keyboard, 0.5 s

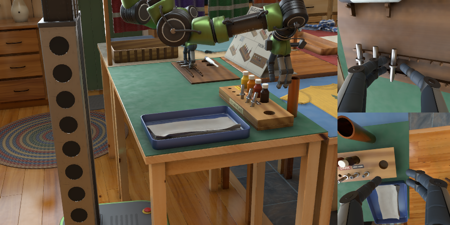R 336 421 1347, 0 100 0, 23 0 -97, 53, tips 0 -35 145, 12 34 147, -12 34 146. L 86 554 2080, -5 98 21, 22 22 -95, 27, tips 0 22 145, 12 -22 146, -12 -22 146. Base. Camera 1389, -1 36 93, 100 3 0

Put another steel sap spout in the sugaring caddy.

L> f2 x8 thumb 0 -4 0 index 0 4 -1 middle 0 5 1
